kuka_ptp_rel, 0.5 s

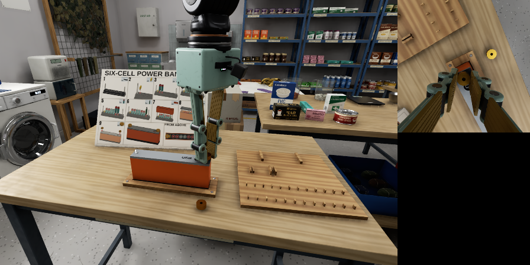R joints 44 48 96 0 35 169, 619 -577 113, 0 0 -100, 55 83 0, 23. Torso joints 223. Base. Camera 552 -119 363, 17 -90 -40, -98 -19 1

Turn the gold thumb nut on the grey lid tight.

PTP_REL {A1 0.01, A2 0.00, A3 -0.01, A4 0.03, A5 0.01, A6 0.12}
GRIP(38.2)
